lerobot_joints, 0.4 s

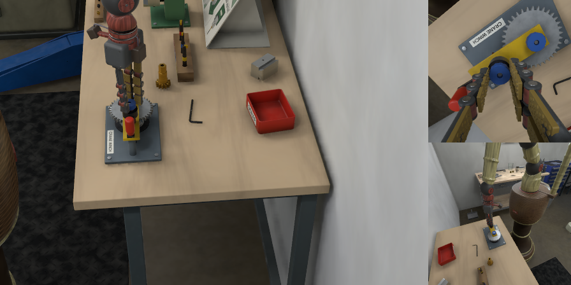R joints 1 37 -3 129 0 17 51, 489 -11 139, 0 0 -100, 79 62 0, 29. Torso joints 409. Camera 69 -1293 1181, 34 67 -66, 90 -44 1
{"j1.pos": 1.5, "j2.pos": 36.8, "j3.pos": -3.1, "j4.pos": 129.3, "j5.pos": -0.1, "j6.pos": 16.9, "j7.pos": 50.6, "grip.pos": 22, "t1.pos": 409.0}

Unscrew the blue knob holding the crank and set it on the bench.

{"j1.pos": 1.4, "j2.pos": 35.7, "j3.pos": -1.5, "j4.pos": 128.6, "j5.pos": 0.0, "j6.pos": 17.3, "j7.pos": -1.2, "grip.pos": 13, "t1.pos": 409.1}
